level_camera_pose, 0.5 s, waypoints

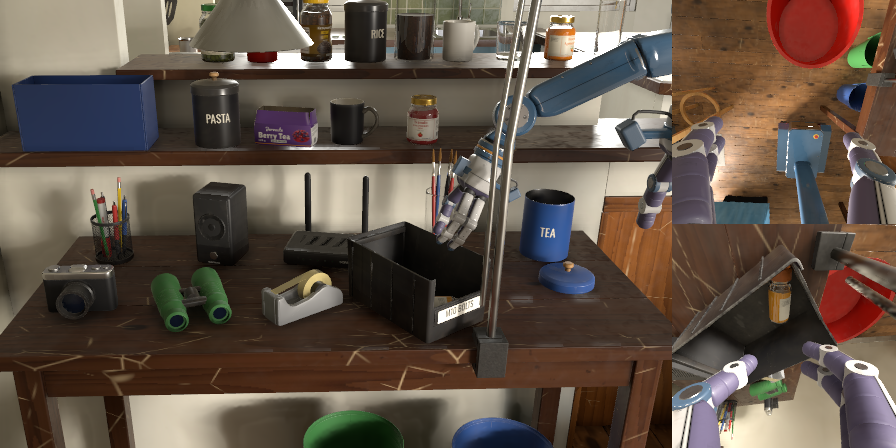R 194 471 1141, -47 87 -13, 11 -9 -99, 48, tips 0 -38 145, 12 28 149, -12 26 147. L 355 283 662, 0 100 0, -3 0 100, 126, tips 0 75 145, 12 -74 147, -12 -74 147. Camera 642, 0 37 93, 100 0 0
R548618535453587487511491401048t500500500i500500500m500500500 L589571416500600500497500600126t500500500i500500500m500500500

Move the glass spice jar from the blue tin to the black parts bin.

R564604544454588487511491401046i500496498m500499499
